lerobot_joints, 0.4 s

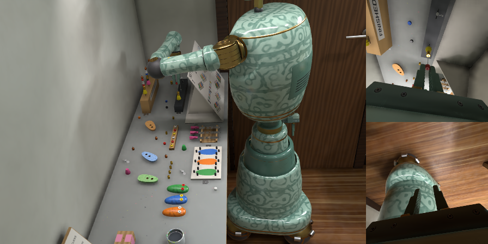R joints 6 35 -78 44 -81 27 -157, 53 -325 470, -23 30 -93, -80 -60 1, 30. L joints 82 30 -82 98 132 -136 64, 446 165 956, -15 22 -97, -82 -57 0, 11. Torso joints 342. Base. Camera -776 1351 1866, 59 -58 -56, -75 -66 -11
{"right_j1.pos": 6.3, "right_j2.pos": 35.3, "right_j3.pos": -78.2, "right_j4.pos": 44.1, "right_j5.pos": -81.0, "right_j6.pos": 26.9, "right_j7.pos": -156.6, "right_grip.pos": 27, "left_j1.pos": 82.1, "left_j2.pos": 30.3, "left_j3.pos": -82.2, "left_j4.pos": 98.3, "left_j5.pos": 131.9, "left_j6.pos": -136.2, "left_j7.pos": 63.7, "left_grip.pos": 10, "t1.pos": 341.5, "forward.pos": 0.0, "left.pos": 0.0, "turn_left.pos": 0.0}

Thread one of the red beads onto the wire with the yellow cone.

{"right_j1.pos": 6.3, "right_j2.pos": 35.3, "right_j3.pos": -78.2, "right_j4.pos": 44.0, "right_j5.pos": -81.0, "right_j6.pos": 26.9, "right_j7.pos": -156.7, "right_grip.pos": 27, "left_j1.pos": 75.6, "left_j2.pos": 29.4, "left_j3.pos": -80.9, "left_j4.pos": 95.6, "left_j5.pos": 123.7, "left_j6.pos": -133.4, "left_j7.pos": 59.5, "left_grip.pos": 21, "t1.pos": 341.4, "forward.pos": 0.2, "left.pos": -0.1, "turn_left.pos": 0.0}
